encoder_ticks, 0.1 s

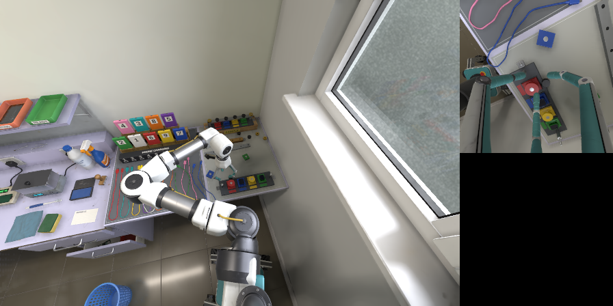R joints 102 8 90 126 -94 -86 -6, 162 -523 93, 0 0 -100, -61 -79 0, 54, tips 0 -34 199, 29 17 200, -29 17 200. Torso joints 266. Base. Head -84 56. Camera 81 -79 998, 6 -55 -83, -99 -11 0
3206,2134,3073,3483,982,1070,1981,54,0,-34,199,29,17,200,-29,17,200,266,0,0,2048,1094,2685

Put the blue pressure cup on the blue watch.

3198,2091,3091,3377,991,1068,1994,55,0,-34,199,29,17,200,-29,17,200,266,0,0,2048,1095,2685
